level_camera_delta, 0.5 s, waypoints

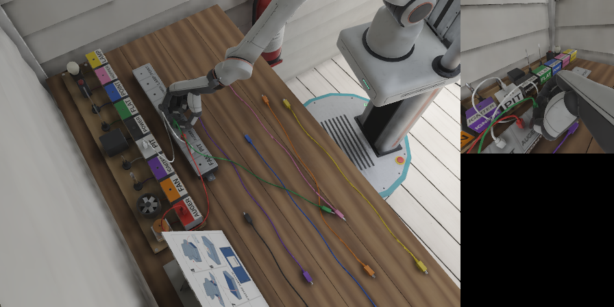R -182 1076 661, -30 75 -59, -88 2 47, 0, tips 24 51 154, 27 79 157, 10 64 89, -14 62 79, -31 59 72. Base. Camera 1119, 0 89 46, 100 0 0

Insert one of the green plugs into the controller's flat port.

R500507500501500500501t504526486i504475483m500501499r500501499l500501500 B500500500
